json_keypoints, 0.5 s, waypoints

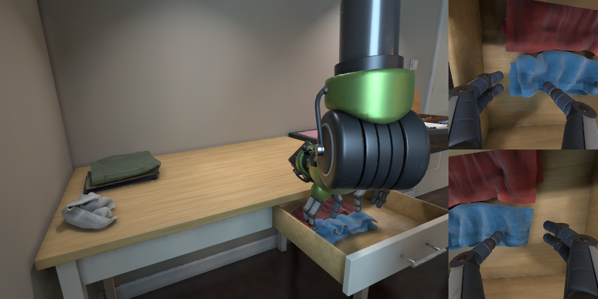R 327 -186 764, 12 0 -99, 0 -100 0, 66, tips 0 -42 145, 12 41 147, -12 41 147. L 324 8 765, 12 -10 -99, -1 -99 10, 65, tips 0 42 146, 12 -40 147, -12 -40 147. Base. Camera -201 533 1184, 90 -36 -26, -38 -92 -5
{"right": {"points": [312.4, -185.9, 883.0, 326.7, -142.9, 764.0, 326.9, -228.8, 763.9], "thumb": [0.0, -42.3, 145.4], "index": [11.5, 40.7, 146.7], "middle": [-11.5, 40.6, 146.6]}, "left": {"points": [309.4, 20.0, 883.2, 323.7, -34.6, 769.1, 324.8, 49.8, 760.4], "thumb": [0.0, 41.6, 145.5], "index": [11.5, -40.4, 146.8], "middle": [-11.5, -40.3, 146.6]}, "base": [0.0, 0.0, 0.000]}

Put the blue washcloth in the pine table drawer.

{"right": {"points": [313.0, -184.9, 889.8, 327.4, -141.9, 770.9, 327.2, -226.7, 770.4], "thumb": [0.0, -40.0, 145.4], "index": [11.5, 38.4, 146.7], "middle": [-11.5, 38.3, 146.6]}, "left": {"points": [309.3, 19.0, 890.3, 323.6, -35.0, 776.1, 324.7, 48.3, 767.6], "thumb": [0.0, 39.3, 145.5], "index": [11.5, -38.1, 146.8], "middle": [-11.5, -38.0, 146.6]}}
